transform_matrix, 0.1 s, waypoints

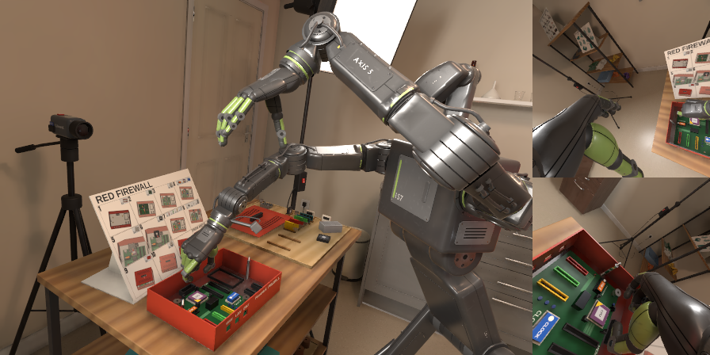R 655 -53 78, 12 -11 -99, 71 71 1, 27, tips 16 18 107, 16 75 107, 6 44 74, -10 40 66, -21 39 59. L 578 121 478, 0 0 -100, -100 0 0, 96, tips 15 12 123, 21 -106 124, 4 -106 125, -13 -107 122, -28 -104 102. Base. Camera 708 723 568, -25 -93 -25, -97 23 11
right matrix: -0.695 0.709 0.120 0.655 0.701 0.705 -0.107 -0.053 -0.161 0.010 -0.987 0.078; gripper: 0.027; thumb: 0.016 0.018 0.107; index: 0.016 0.075 0.107; middle: 0.006 0.044 0.074; ring: -0.010 0.040 0.066; little: -0.021 0.039 0.059
left matrix: 0.001 -1.000 -0.002 0.578 -1.000 -0.001 0.001 0.121 -0.001 0.002 -1.000 0.478; gripper: 0.096; thumb: 0.015 0.012 0.123; index: 0.021 -0.106 0.124; middle: 0.004 -0.106 0.125; ring: -0.013 -0.107 0.122; little: -0.028 -0.104 0.102
base: 0.000 0.000 0.000

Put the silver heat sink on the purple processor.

right matrix: -0.694 0.709 0.125 0.655 0.700 0.705 -0.116 -0.053 -0.170 0.007 -0.985 0.078; gripper: 0.032; thumb: 0.017 0.013 0.115; index: 0.016 0.083 0.117; middle: 0.005 0.044 0.086; little: -0.021 0.039 0.058
left matrix: 0.001 -1.000 -0.001 0.578 -1.000 -0.001 0.001 0.121 -0.001 0.001 -1.000 0.478
